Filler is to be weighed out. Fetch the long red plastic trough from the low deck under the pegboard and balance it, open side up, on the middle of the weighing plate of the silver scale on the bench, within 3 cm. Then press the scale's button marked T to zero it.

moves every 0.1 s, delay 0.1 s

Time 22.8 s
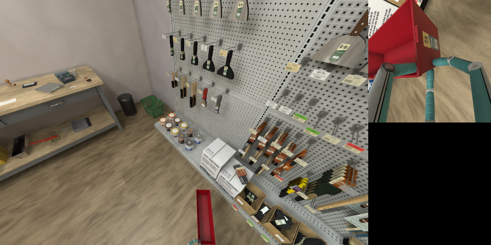C545 R527812252550567555448574457003t500500698i510507698m491506698e534739140 E505545

B528566581
B527564579
B526561576
B525558573
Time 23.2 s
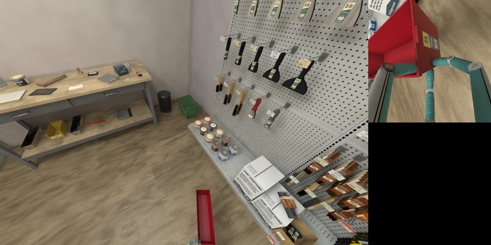C545 R528812252550567555448574457003t500500698i510507698m491506698e535738139 E505545

B523555568
B522551563
B520547558
B519542553
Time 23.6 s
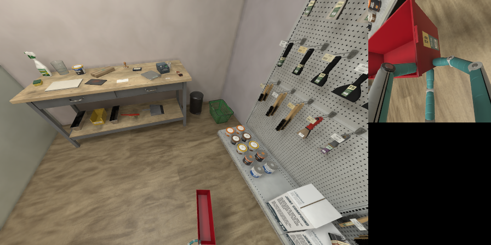C545 R529812252550567555448574457003t500500698i510507698m491506698e536739138 E505545

B517537547
B515532541
B512527534
R500498500 B510522527
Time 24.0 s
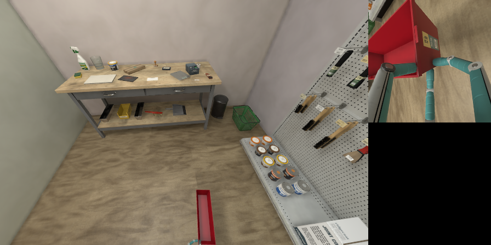C545 R529812252550567555448574457003t500500698i510507698m491506698e538738137 E505545

B508516520
Ri472489487 B505510513
hold
hold
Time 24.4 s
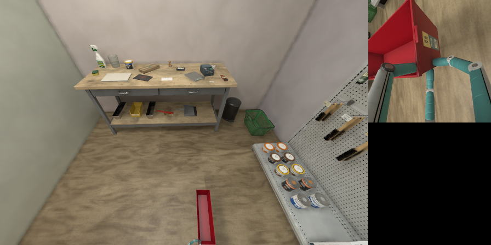C545 R530812252550567555448574457003t500500698i510507698m491506698e539738136 E505545

hold
hold
hold
hold
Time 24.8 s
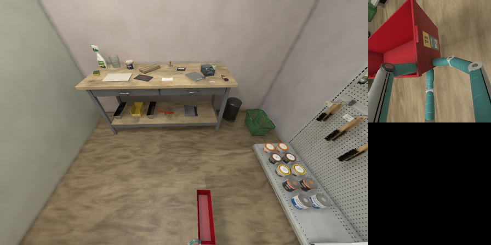C545 R529812252550567555448574457003t500500698i510507698m491506698e538739136 E505545

R501495503
R504491507
R509482516501501500500
R513474524501502500500
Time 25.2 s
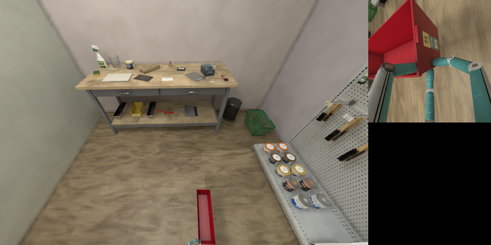C545 R529811254550567555448574457003t500500698i510507698m491506698e538739137 E505545

R518465534501503500500
R522458540501503499500e500511528
R525452545502503499500
R526449547502504500500
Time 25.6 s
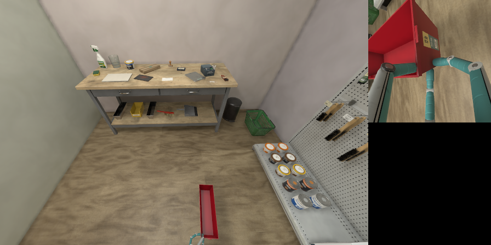C545 R535800264551567554447574459003t500500698i510507698m491506698e538742144 E505545

R526447547
R526447547501504500500e497511546
R526446546
R525445546501503499500
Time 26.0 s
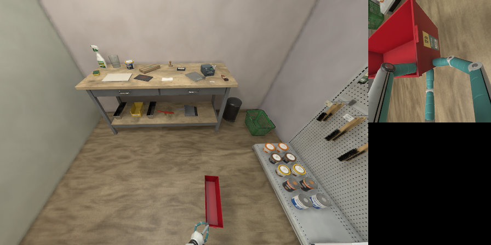C545 R543785279553567552445573461003t500500698i510507698m491506698e537745157 E505545

R525445545502503499500
R524444545502504499500e496505560
R524444544e497502563
R523443544501503500500e498499566
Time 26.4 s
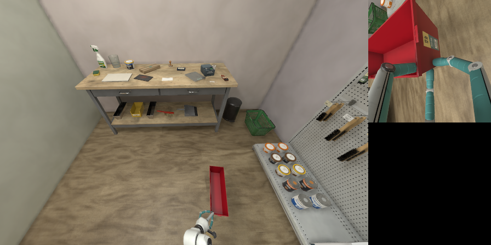C545 R552768293555567550443574463003t500500698i510507698m491506698e535747175 E505545

R523442543501503500500e498495566
R522441543502503500500e498491568
R522441542502503500500e500487568
R522440541502503499500e501483568
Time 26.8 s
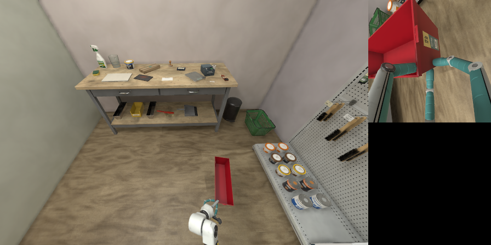C545 R559750306556568548442573465003t500500698i510507698m491506698e534745195 E505545

R522440540502503499500t500511496i473488488e502479568
R520439539502503499500e503475567
R520438538e504471566
R519437538501502500500e506467565
